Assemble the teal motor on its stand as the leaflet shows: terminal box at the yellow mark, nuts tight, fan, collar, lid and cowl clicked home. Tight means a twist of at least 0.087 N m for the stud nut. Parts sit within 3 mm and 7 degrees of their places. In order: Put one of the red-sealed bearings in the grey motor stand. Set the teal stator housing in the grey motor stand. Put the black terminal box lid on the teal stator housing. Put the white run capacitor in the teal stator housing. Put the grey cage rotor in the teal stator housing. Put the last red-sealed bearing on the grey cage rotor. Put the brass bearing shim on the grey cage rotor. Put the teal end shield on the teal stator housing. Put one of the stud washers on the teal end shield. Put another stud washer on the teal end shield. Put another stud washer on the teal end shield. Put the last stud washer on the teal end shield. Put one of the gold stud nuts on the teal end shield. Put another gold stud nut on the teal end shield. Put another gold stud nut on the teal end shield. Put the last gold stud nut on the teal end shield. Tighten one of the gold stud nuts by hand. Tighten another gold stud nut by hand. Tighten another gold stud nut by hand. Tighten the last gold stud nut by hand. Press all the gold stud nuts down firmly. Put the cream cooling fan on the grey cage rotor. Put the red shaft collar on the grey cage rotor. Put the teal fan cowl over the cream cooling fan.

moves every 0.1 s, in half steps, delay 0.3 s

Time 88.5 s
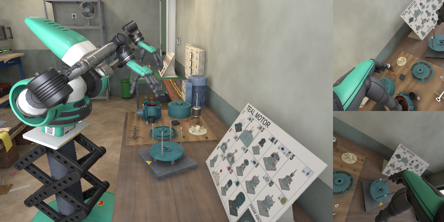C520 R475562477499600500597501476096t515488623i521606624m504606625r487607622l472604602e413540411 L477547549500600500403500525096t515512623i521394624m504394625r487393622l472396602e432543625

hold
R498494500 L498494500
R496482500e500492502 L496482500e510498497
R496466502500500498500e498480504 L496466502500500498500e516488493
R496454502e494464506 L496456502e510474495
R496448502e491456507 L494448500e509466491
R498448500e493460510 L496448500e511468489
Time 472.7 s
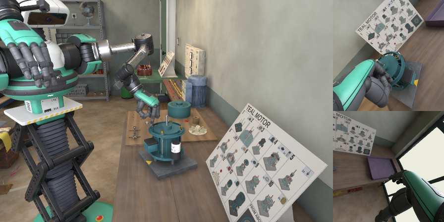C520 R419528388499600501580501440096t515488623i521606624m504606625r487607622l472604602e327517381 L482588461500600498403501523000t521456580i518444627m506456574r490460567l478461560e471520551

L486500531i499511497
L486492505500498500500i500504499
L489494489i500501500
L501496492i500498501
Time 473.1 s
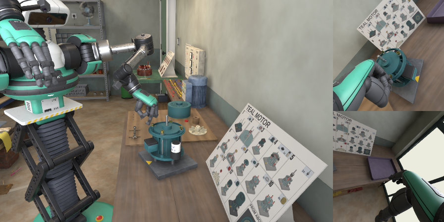C520 R419527389499600501580501440096t515488623i521606624m504606625r487607622l472604602e327517381 L480588465500600500402500522000t521456580i517452625m506456574r490460567l478461560e470520553

L512496503
L511496509
hold
hold
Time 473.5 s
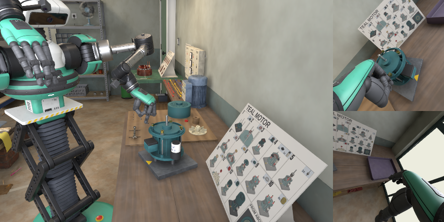C520 R419527389499600501580501440096t515488623i521606624m504606625r487607622l472604602e327517381 L479587464500600500402500521000t521456580i517453624m506456574r490460567l478461560e471519552

hold
hold
hold
L500500500
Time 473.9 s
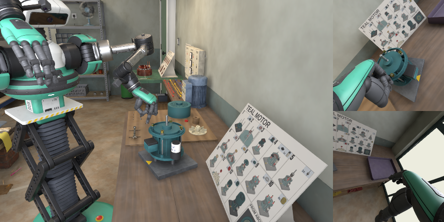C520 R419527390499600500580501440096t515488623i521606624m504606625r487607622l472604602e327517381 L480587466500600500402500521000t521456580i518452625m506456574r490460567l478461560e470519553

L500500500
hold
hold
hold
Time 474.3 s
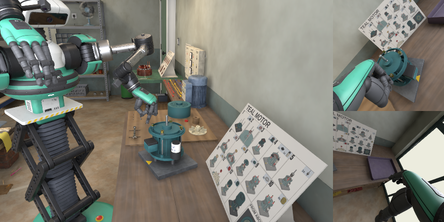C520 R419527390499600501580501440096t515488623i521606624m504606625r487607622l472604602e327517381 L480587465500600500402500521000t521456580i518452625m506456574r490460567l478461560e470519553

L500500496500486500500
L498500494500472500500
L496500494500468500500e503494456
L498500494500468500500
L498500494500466498500
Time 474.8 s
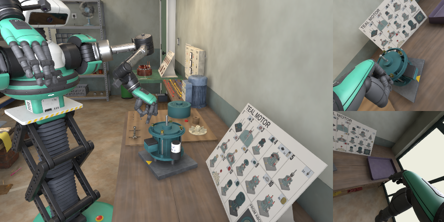C520 R419527390499600500580501440096t515488623i521606624m504606625r487607622l472604602e327517381 L480587465500600500401500517000t521456580i518452625m506456574r490460567l478461560e471520552

L498500494502466498500
L499498492502468500500
L499500492500468500500
L498500494500468500500e498500466
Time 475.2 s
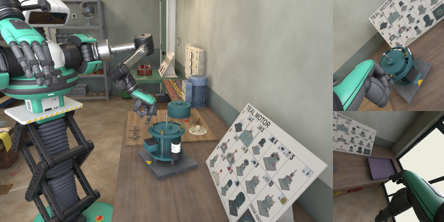C520 R419527390499600501580501440096t515488623i521606624m504606625r487607622l472604602e327517381 L479587463500600499400500492000t521456580i518452625m506456574r490460567l478461560e471519543

L498500494500470500500
L498498496500480500500
hold
hold
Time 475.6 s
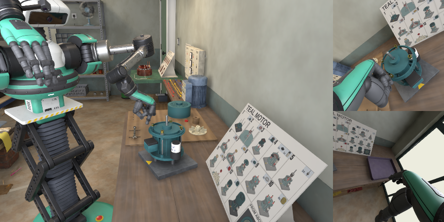C520 R419527390499600500580501440096t515488623i521606624m504606625r487607622l472604602e327517381 L479587462500600500405500468000t521456580i518452625m506456574r490460567l478461560e471520535

hold
hold
hold
L500500502
